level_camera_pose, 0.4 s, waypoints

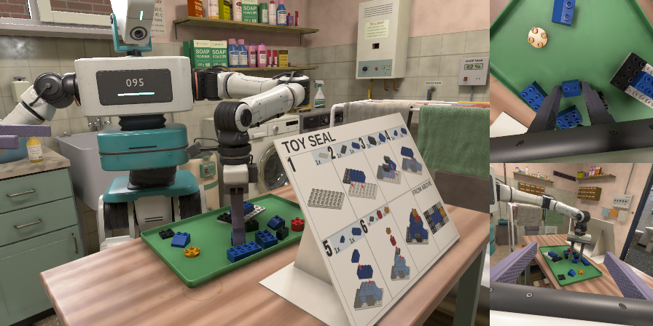R -443 101 667, 99 7 13, 13 0 -99, 128. L -26 336 667, 0 100 0, -4 0 100, 41. Base. Camera 358, -1 25 97, 100 4 0
R389525417599507513513500401128 L493584417500600500496500600041 B500500500

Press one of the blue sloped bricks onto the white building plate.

L493584417500600500495500600001 B499500500
